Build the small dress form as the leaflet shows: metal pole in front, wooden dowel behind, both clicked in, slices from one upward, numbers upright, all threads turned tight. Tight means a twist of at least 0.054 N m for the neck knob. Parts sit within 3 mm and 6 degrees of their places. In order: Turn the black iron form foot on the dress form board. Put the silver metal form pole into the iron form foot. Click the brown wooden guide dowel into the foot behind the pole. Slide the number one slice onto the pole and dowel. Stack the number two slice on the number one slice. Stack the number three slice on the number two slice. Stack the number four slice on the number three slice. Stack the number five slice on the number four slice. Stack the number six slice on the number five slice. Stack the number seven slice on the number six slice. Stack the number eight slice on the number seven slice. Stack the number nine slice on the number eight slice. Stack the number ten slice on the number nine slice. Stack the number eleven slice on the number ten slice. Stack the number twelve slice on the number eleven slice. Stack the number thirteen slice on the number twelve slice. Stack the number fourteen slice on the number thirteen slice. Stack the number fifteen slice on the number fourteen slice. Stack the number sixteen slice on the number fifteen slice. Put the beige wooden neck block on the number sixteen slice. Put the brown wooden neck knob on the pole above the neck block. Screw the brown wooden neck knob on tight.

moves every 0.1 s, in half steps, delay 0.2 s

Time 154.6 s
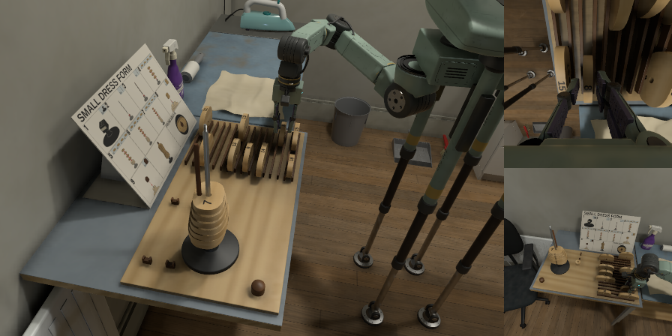C541 R534669501499600497402500519024e578624581

hold
hold
hold
hold
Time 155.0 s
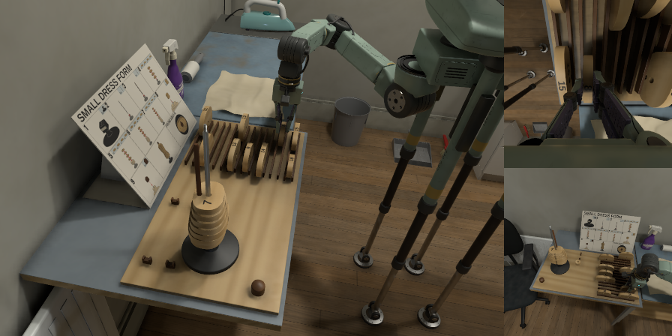C541 R534669501499600497402500519015e578624581

R500490500
R500476500
R500454500
R500430500
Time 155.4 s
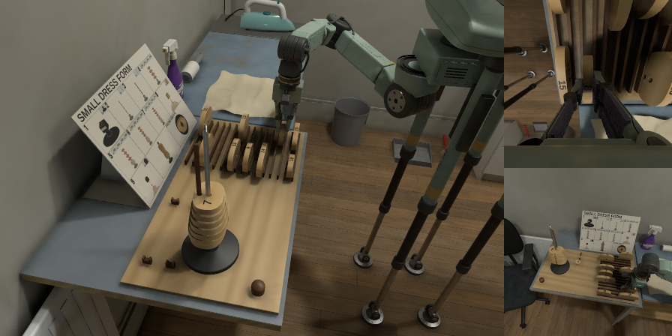C541 R534667501499600497402500519015e578623580

R497416489500498504500
R490414472502498513500
R481424453503500523500
R474442435504500530500
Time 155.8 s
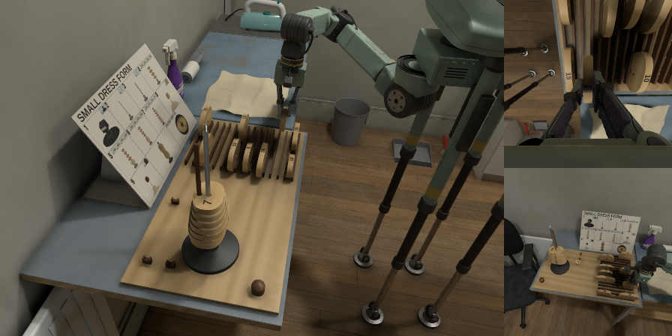C541 R533649498494600497402495518015e578613577

R471450424504498534500
R471452424503498536500
R471450424503498536500e463476447
R471450424503498536500e454486442
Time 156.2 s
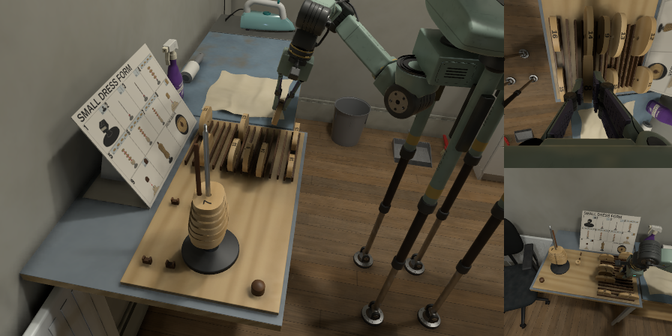C541 R526636481468595501407468517015e573601566

R469452423503498536500e453490437
R473452425505498537500e462482433
R471450424505498537500e461486426
R471450424505498537500e468484425
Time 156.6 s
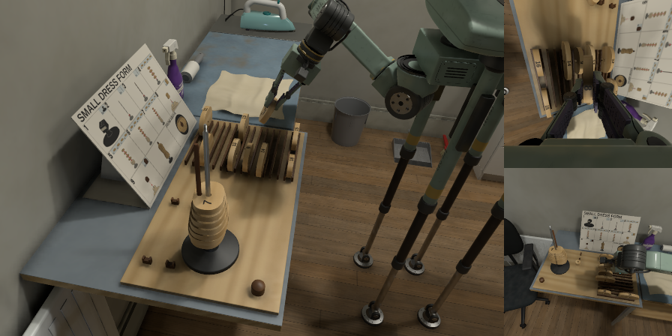C541 R521627467447585503416447514015e563598552

R471452424505498537500e469490423
R473450425505500537500e474486424
R472448423505500537500e475492417
R472450423506498538500e482490421
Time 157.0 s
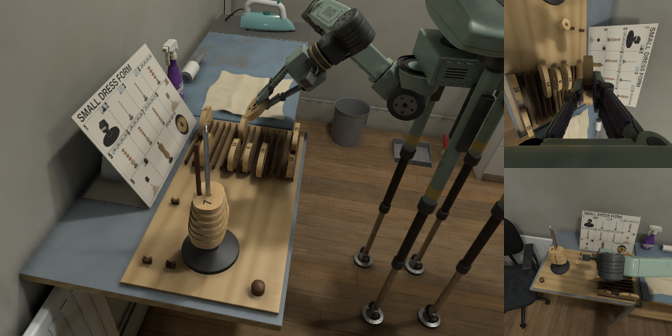C541 R514615450426567505434426512015e556595534

R470452422506498538500e483498420
R470450422505498537500e482508417
R471452420505500537500e488506418
R471452417506500538500e492508415
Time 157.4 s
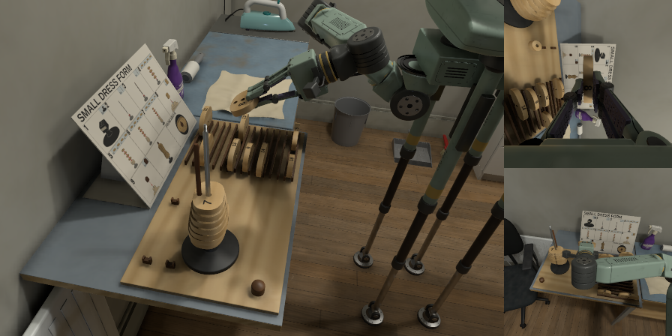C541 R508604432411544507456410508015e552594516

R470454415507498536500e495510415
R468460414507498533500e505502421
R467464411505500532500e513496418
R469468412506500531500e517502420
